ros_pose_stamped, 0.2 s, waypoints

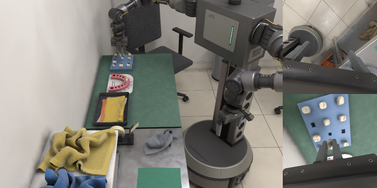R 371 -646 104, 0 0 -100, -80 60 0, 14. L 379 328 148, 0 -1 -100, 99 -14 0, 108. Base. Camera 1190 850 1096, -42 -65 -63, -82 58 -5
right_pose: {position: {x: 0.3709, y: -0.6465, z: 0.1044}, orientation: {x: 0.446, y: -0.895, z: -0.001, w: 0.001}}
right_gripper: {position: 0.0142}
left_pose: {position: {x: 0.3791, y: 0.3281, z: 0.1485}, orientation: {x: 0.756, y: 0.655, z: -0.004, w: 0.001}}
left_gripper: {position: 0.1077}
base: {forward: 0.0000, left: 0.0000, turn_left: 0.000}

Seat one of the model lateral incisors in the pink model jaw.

right_pose: {position: {x: 0.3779, y: -0.6336, z: 0.1046}, orientation: {x: 0.576, y: -0.818, z: -0.001, w: 0.001}}
right_gripper: {position: 0.0000}
left_pose: {position: {x: 0.3784, y: 0.3286, z: 0.1491}, orientation: {x: 0.753, y: 0.659, z: -0.004, w: 0.001}}
